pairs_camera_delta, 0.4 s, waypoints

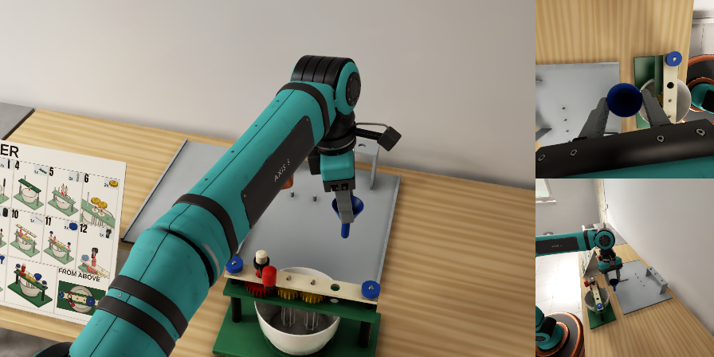R 128 41 1081, 21 77 60, -8 63 -78, 50. Base. Camera 1801, 0 -78 -62

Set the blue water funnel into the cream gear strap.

position x=-21 y=+61 z=-72 rotation rx=-0.2 ry=+7.0 rz=+5.5 grip=-2 | base forward=+0 left=+0 turn_left=+0.0
